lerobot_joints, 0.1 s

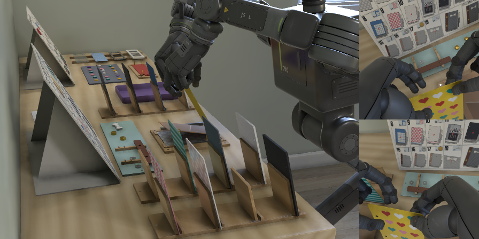R joints 137 27 -117 113 -82 36 -67, 455 57 185, -22 69 -69, 93 -7 -36, 0, tips 15 43 124, 23 53 125, 7 52 126, -10 41 58, -22 40 53. L joints 123 49 -95 113 98 -74 75, 459 121 186, -29 -34 -90, -95 -2 31, 32, tips 15 -23 124, 24 -71 125, 6 -71 125, -10 -40 63, -21 -39 57. Torso joints 191. Base. Camera 825 1295 531, -27 -90 -33, -96 29 0
{"right_j1.pos": 137.4, "right_j2.pos": 26.6, "right_j3.pos": -117.0, "right_j4.pos": 113.1, "right_j5.pos": -82.4, "right_j6.pos": 36.0, "right_j7.pos": -67.3, "right_grip.pos": 0, "right_thumb_x.pos": 15.3, "right_thumb_y.pos": 43.1, "right_thumb_z.pos": 124.0, "right_index_x.pos": 22.8, "right_index_y.pos": 53.2, "right_index_z.pos": 124.9, "right_middle_x.pos": 6.8, "right_middle_y.pos": 52.3, "right_middle_z.pos": 125.5, "right_ring_x.pos": -9.9, "right_ring_y.pos": 40.8, "right_ring_z.pos": 58.5, "right_little_x.pos": -21.5, "right_little_y.pos": 40.4, "right_little_z.pos": 53.0, "left_j1.pos": 123.1, "left_j2.pos": 49.4, "left_j3.pos": -94.7, "left_j4.pos": 112.6, "left_j5.pos": 98.5, "left_j6.pos": -73.8, "left_j7.pos": 74.9, "left_grip.pos": 34, "left_thumb_x.pos": 15.0, "left_thumb_y.pos": -23.3, "left_thumb_z.pos": 124.2, "left_index_x.pos": 23.9, "left_index_y.pos": -70.8, "left_index_z.pos": 125.3, "left_middle_x.pos": 5.8, "left_middle_y.pos": -70.7, "left_middle_z.pos": 125.4, "left_ring_x.pos": -9.6, "left_ring_y.pos": -40.4, "left_ring_z.pos": 63.1, "left_little_x.pos": -21.3, "left_little_y.pos": -39.4, "left_little_z.pos": 57.0, "t1.pos": 190.5, "forward.pos": 0.0, "left.pos": 0.0, "turn_left.pos": 0.0}

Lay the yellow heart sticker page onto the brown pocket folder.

{"right_j1.pos": 137.4, "right_j2.pos": 26.5, "right_j3.pos": -117.0, "right_j4.pos": 113.1, "right_j5.pos": -82.4, "right_j6.pos": 36.0, "right_j7.pos": -67.3, "right_grip.pos": 0, "right_thumb_x.pos": 20.8, "right_thumb_y.pos": 80.8, "right_thumb_z.pos": 101.7, "right_index_x.pos": 19.3, "right_index_y.pos": 35.1, "right_index_z.pos": 115.9, "right_middle_x.pos": 4.0, "right_middle_y.pos": 32.9, "right_middle_z.pos": 113.7, "right_ring_x.pos": -9.9, "right_ring_y.pos": 42.0, "right_ring_z.pos": 56.0, "right_little_x.pos": -21.4, "right_little_y.pos": 41.2, "right_little_z.pos": 51.6, "left_j1.pos": 123.1, "left_j2.pos": 49.4, "left_j3.pos": -94.7, "left_j4.pos": 112.5, "left_j5.pos": 98.5, "left_j6.pos": -73.8, "left_j7.pos": 74.9, "left_grip.pos": 35, "left_thumb_x.pos": 15.1, "left_thumb_y.pos": -23.1, "left_thumb_z.pos": 124.2, "left_index_x.pos": 23.6, "left_index_y.pos": -70.7, "left_index_z.pos": 125.0, "left_middle_x.pos": 5.8, "left_middle_y.pos": -71.4, "left_middle_z.pos": 125.4, "left_ring_x.pos": -9.6, "left_ring_y.pos": -40.5, "left_ring_z.pos": 65.0, "left_little_x.pos": -21.4, "left_little_y.pos": -39.5, "left_little_z.pos": 58.9, "t1.pos": 190.5, "forward.pos": -0.1, "left.pos": -0.1, "turn_left.pos": 0.0}
